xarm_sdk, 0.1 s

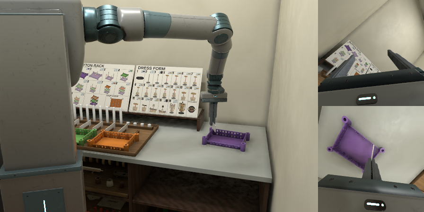R 322 -772 102, 0 0 -100, 15 99 0, 2. L 524 67 347, 74 -56 37, -57 -25 78, 128. Base. Camera -1023 -166 624, 93 -22 -28, -23 -97 0
right.set_servo_cartesian([322.3, -772.1, 102.2, -179.9, 0.0, 171.5])
right.set_gripper_position(13)
left.set_servo_cartesian([524.4, 67.2, 347.2, 64.8, -30.5, 66.6])
left.set_gripper_position(850)
base.move(0.0, 0.0, 0.0)

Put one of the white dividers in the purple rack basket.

right.set_servo_cartesian([302.6, -813.3, 98.1, -179.5, 0.2, 154.2])
right.set_gripper_position(0)
left.set_servo_cartesian([524.2, 67.0, 347.3, 64.8, -30.4, 66.6])
base.move(0.1, 0.2, 0.0)
